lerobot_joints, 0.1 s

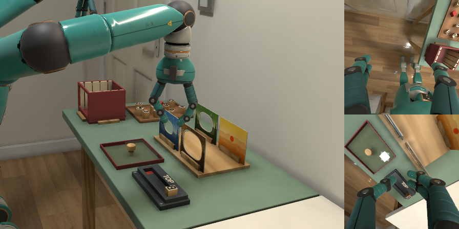R joints 111 113 -71 94 106 -98 50, 438 -521 936, -1 -1 -100, 76 -65 0, 22, tips 0 -20 145, 12 20 147, -12 19 146. L joints 138 64 -63 91 -66 115 -24, 484 151 1071, 0 0 -100, 0 -100 0, 126, tips 0 75 145, 12 -74 147, -12 -74 147. Torso joints 330. Base. Camera -52 -1267 1254, 52 79 -33, 85 -53 6
{"right_j1.pos": 110.8, "right_j2.pos": 112.7, "right_j3.pos": -70.6, "right_j4.pos": 94.0, "right_j5.pos": 105.9, "right_j6.pos": -98.5, "right_j7.pos": 50.4, "right_grip.pos": 18, "right_thumb_x.pos": 0.0, "right_thumb_y.pos": -20.1, "right_thumb_z.pos": 145.3, "right_index_x.pos": 11.5, "right_index_y.pos": 19.7, "right_index_z.pos": 146.6, "right_middle_x.pos": -11.5, "right_middle_y.pos": 19.0, "right_middle_z.pos": 146.3, "left_j1.pos": 137.8, "left_j2.pos": 63.5, "left_j3.pos": -63.3, "left_j4.pos": 91.0, "left_j5.pos": -65.7, "left_j6.pos": 115.2, "left_j7.pos": -23.6, "left_grip.pos": 100, "left_thumb_x.pos": 0.0, "left_thumb_y.pos": 75.1, "left_thumb_z.pos": 145.4, "left_index_x.pos": 11.5, "left_index_y.pos": -74.1, "left_index_z.pos": 146.5, "left_middle_x.pos": -11.5, "left_middle_y.pos": -74.1, "left_middle_z.pos": 146.5, "t1.pos": 330.1, "forward.pos": 0.0, "left.pos": 0.0, "turn_left.pos": 0.0}

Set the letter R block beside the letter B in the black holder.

{"right_j1.pos": 112.2, "right_j2.pos": 105.0, "right_j3.pos": -67.2, "right_j4.pos": 94.7, "right_j5.pos": 105.5, "right_j6.pos": -101.1, "right_j7.pos": 64.5, "right_grip.pos": 18, "right_thumb_x.pos": 0.0, "right_thumb_y.pos": -19.8, "right_thumb_z.pos": 144.6, "right_index_x.pos": 11.5, "right_index_y.pos": 19.3, "right_index_z.pos": 146.5, "right_middle_x.pos": -11.5, "right_middle_y.pos": 19.3, "right_middle_z.pos": 146.4, "left_j1.pos": 137.8, "left_j2.pos": 63.6, "left_j3.pos": -63.2, "left_j4.pos": 91.1, "left_j5.pos": -65.7, "left_j6.pos": 115.1, "left_j7.pos": -23.6, "left_grip.pos": 100, "left_thumb_x.pos": 0.0, "left_thumb_y.pos": 75.1, "left_thumb_z.pos": 145.4, "left_index_x.pos": 11.5, "left_index_y.pos": -74.1, "left_index_z.pos": 146.5, "left_middle_x.pos": -11.5, "left_middle_y.pos": -74.1, "left_middle_z.pos": 146.5, "t1.pos": 330.1, "forward.pos": -0.1, "left.pos": -0.1, "turn_left.pos": 0.0}
